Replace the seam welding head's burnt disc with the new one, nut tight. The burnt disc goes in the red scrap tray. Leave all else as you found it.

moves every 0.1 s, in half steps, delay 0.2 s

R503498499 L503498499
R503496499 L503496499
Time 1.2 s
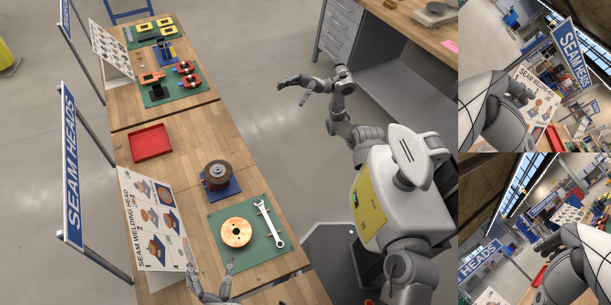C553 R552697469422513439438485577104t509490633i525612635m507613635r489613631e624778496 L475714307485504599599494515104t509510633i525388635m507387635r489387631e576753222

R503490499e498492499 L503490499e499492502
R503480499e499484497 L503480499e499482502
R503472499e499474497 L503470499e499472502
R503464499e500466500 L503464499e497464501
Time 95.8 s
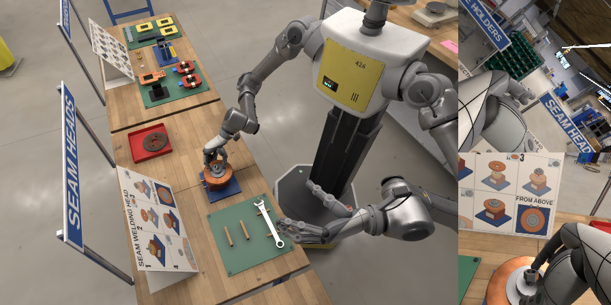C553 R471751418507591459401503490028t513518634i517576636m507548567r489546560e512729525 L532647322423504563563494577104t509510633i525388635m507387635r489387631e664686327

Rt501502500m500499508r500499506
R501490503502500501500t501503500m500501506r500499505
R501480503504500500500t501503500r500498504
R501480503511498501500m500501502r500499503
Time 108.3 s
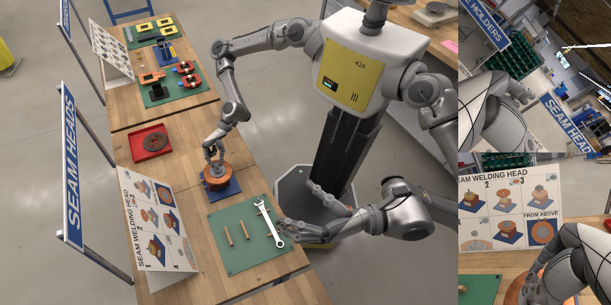C553 R472742417513574434401504485006t516535634i517565635m507548568r489547560e485692541 L532647322423504563563494577104t509510633i525388635m507387635r489387631e665686327

R502506508465500494500e582582533
R501506507468500496500e590588524
R501506507471502495500e592588513
R501504507475502495500e589580502
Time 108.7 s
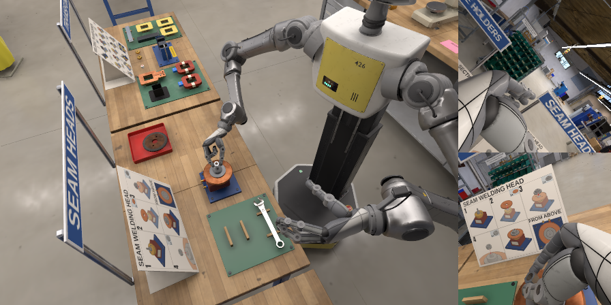C553 R473742418517554418402505483006t516535634i517565635m507548568r489547560e497703550 L531647322423504563563494577104t509510633i525388635m507387635r489387631e665686327

R499504506479502497500
R500504504480502498500
R501506503485502498500
R501510503489502499500
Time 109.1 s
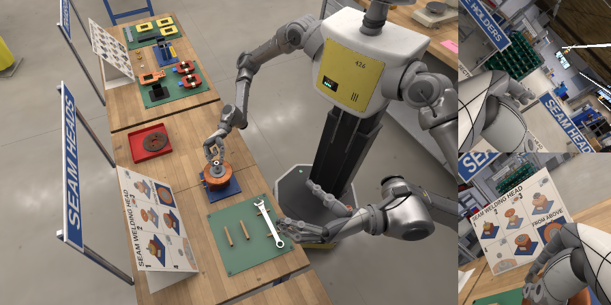C553 R472742418518539410402505482006t516535634i517565635m507548568r489547560e514718552 L532647322423504563563494577104t509510633i525388635m507387635r489387631e664686327

R501510503494500499500
R501508503497500498500
R501502503
Rt501510497i501492498
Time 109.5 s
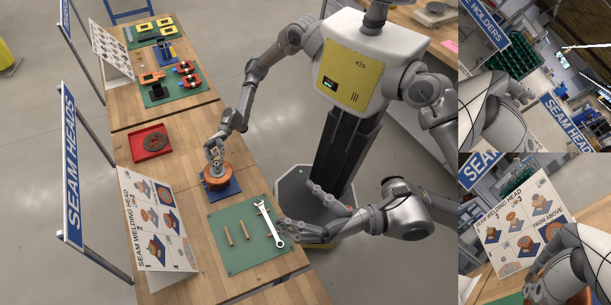C553 R472744419518531407402504482006t516535634i517565635m507548568r489547560e523725550 L532647322423504563563494577104t509510633i525388635m507387635r489387631e664686327

hold
hold
R500502500499500502500
R500508500
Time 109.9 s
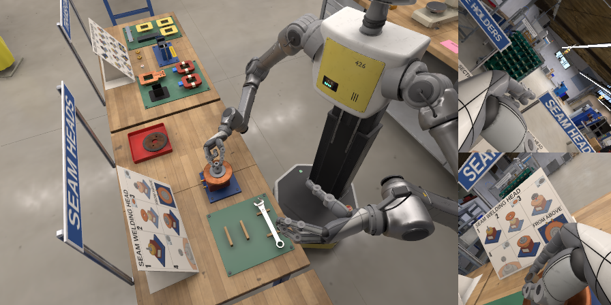C553 R472744419518531407402505482006t516535634i517566635m507548568r489547560e524725550 L532647322423504563563494577104t509510633i525388635m507387635r489387631e664686327

R501510498498500503500
R503510499
R502510501
R501510503
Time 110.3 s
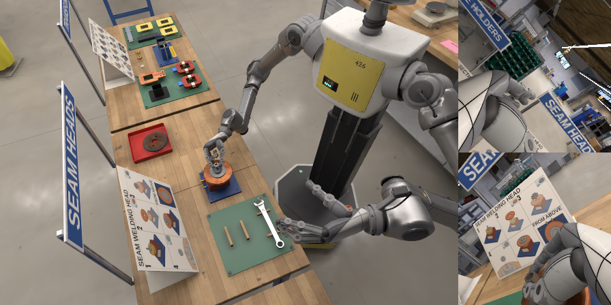C553 R472746418518530406402503482006t516535634i517566636m507548568r489547560e527728548 L532647322423504563563494577104t509510633i525388635m507387635r489387631e664686327

R501508503t500509497
R501508503
R502506501t500509497
Rt500509497
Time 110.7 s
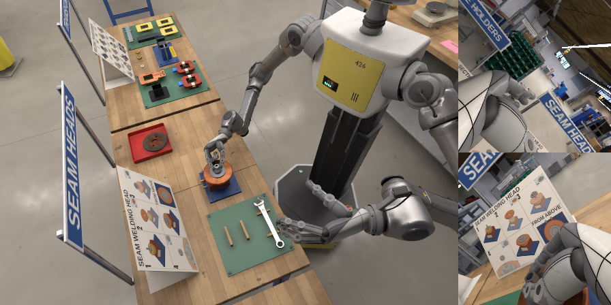C553 R472748418518530406402503482006t516535634i517566636m507548568r489547560e528729547 L532647322423504563563494577104t509510633i525388635m507387635r489387631e664686327

Rt500510497
Rt500509497
Rt500508498i501493498
Rt500503499i500497499
Rt500499500i500501500
hold
Rt500499500i500501500
Ri500501500
Rt500498500i500502500
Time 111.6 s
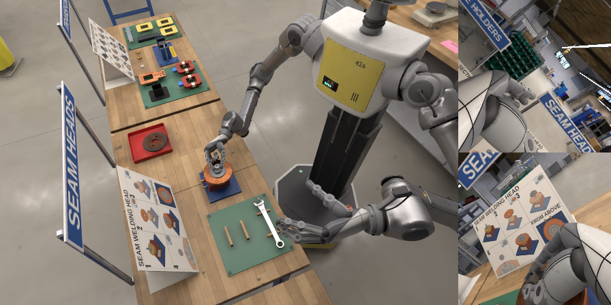C553 R472749418518530406402503482009t516533634i517568636m507548568r489547560e529729547 L532647322423504563563494577104t509510633i525388635m507387635r489387631e664686327

Rt499494500i500506500m500500502r500499502
Rt499494500m500499505r500497506
Rt499496500m500497506r500497507
Rm500498508r500498507
Rm500500506r500499505
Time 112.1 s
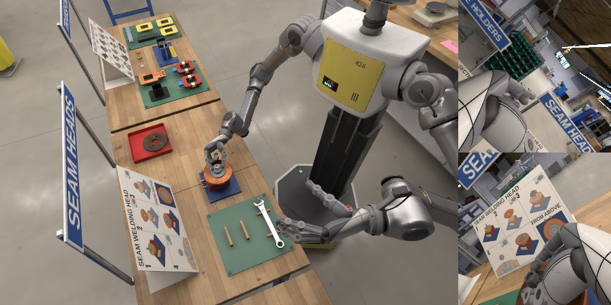C553 R472749418518530406402503482016t515528634i517573636m507548571r489545564e529729547 L532647322423504563563494577104t509510633i525388635m507387635r489387631e664686327

Rm500501505r500500504
hold
Rm500500502
R501498503502500501500
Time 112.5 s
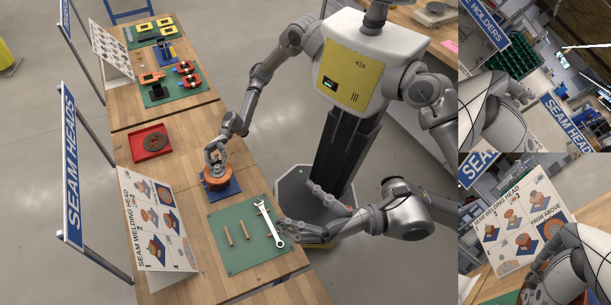C553 R472749418518530406402503482017t515527634i517574636m507547579r489544571e529729547 L532647322423504563563494577104t509510633i525388635m507387635r489387631e664686327

R501496503506500501500
R501494503514500503500
R498492503522500506500e418442518
R498490503529498505500e397422515
R500488504533498507500e391412505
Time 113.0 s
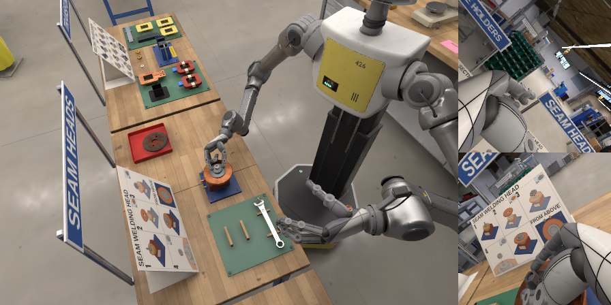C553 R472749418517535408402503483017t515527634i517574636m507546579r489544571e524726548 L532647322423504563563494577104t509510633i525388635m507387635r489387631e664686327

R501490505537498507500e396412493
R500490504539498508500e405418481
R501492503539498508500e418428470
R502492501539498508500e428436461
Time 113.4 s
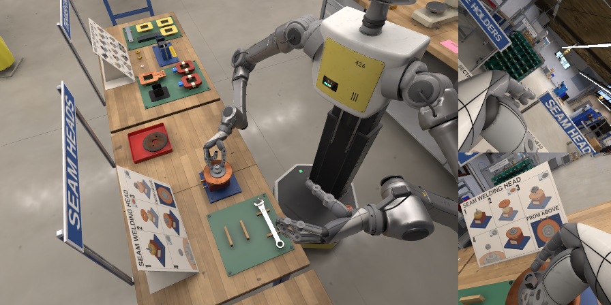C553 R472748419515556418402502483017t515527634i517574636m507546580r489544571e504710550 L531647322423504563563494577104t509510633i525388635m507387635r489387631e664686327

R502492501539498508500
R502492501539498508500
R502492501539498508500
R502492501539498508500
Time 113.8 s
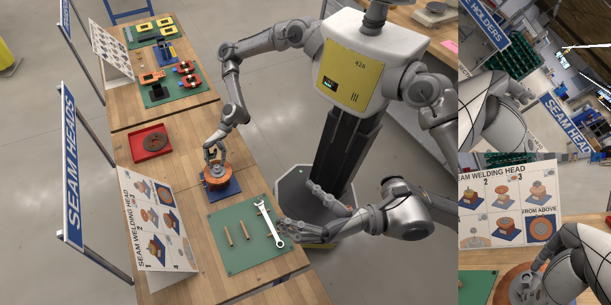C553 R472748420512577437402501482017t515527634i517574636m507546580r489544571e489697544 L532647322423504563563494577104t509510633i525388635m507387635r489387631e664686327

R501494498539498508500
R502494497539498508500e465480432
R502494497537498507500
R502494497534498505500
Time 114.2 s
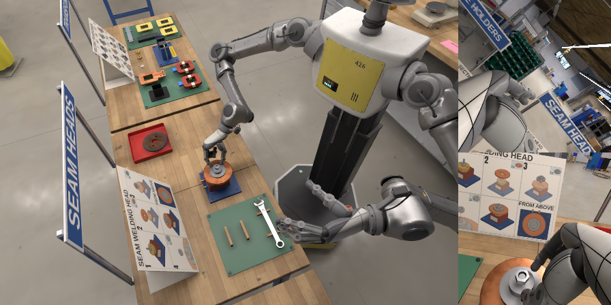C553 R472747422507593463402500482017t515527634i517574636m507546580r489544571e480690531 L532647322423504563563494577104t509510633i525388635m507387635r489387631e664686327

R502496497529500505500
R504496498527500506500
R503498499522500506500
R501498498519498504500
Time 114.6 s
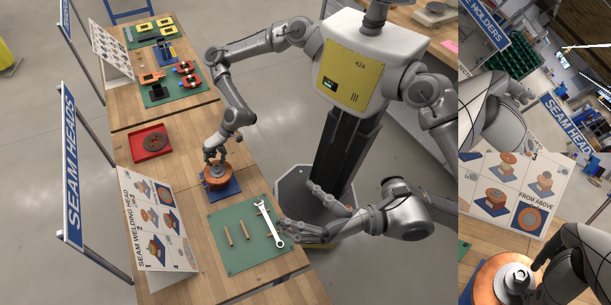C553 R471747422504599483402500481017t515527634i517574636m507546580r489544571e476689522 L532647322423504563563494577104t509510633i525388635m507387635r489387631e665686327

R500498500514498503500
R502498501510500503500
hold
hold
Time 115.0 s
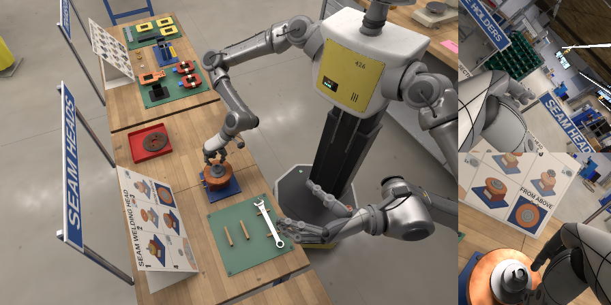C553 R471747422501600497402500480017t515527634i517574636m507546580r489544571e475688515 L532647322423504563563494577104t509510633i525388635m507387635r489387631e665686327

Ri500498500
Rt501503501i500497500
Rt500503500i500496499
Rt500499500i499499500
Rt500501500i499499500
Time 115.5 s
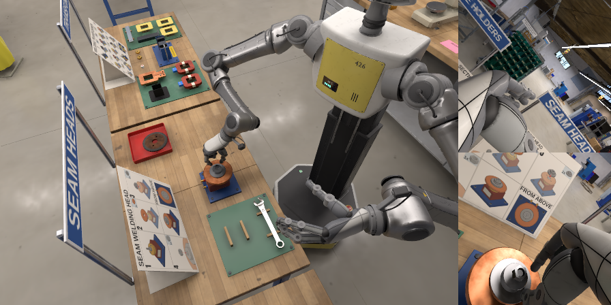C553 R471747422500600500402500481016t515528634i517573636m507546580r489544571e475688514 L532647322423504563563494577104t509510633i525388635m507387635r489387631e665686327

R488498498501500498500t500504499i500497499e495490493
R473500491t500501500i500499500e492484491
R482500487t500501500
R509498484
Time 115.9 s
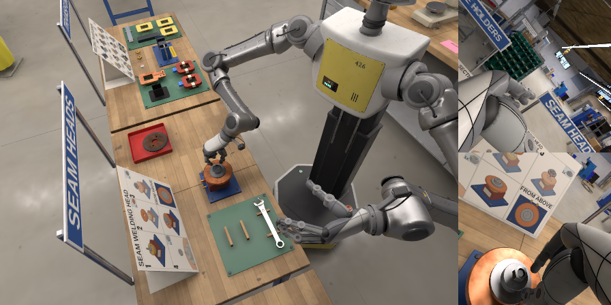C553 R471747422500600500402500480013t515530634i516571635m507546580r489544571e474688513 L532647322423504563563494577104t509510633i525388635m507387635r489387631e665686327

R519498479
R515496469
R502496464
R490498465t501506499
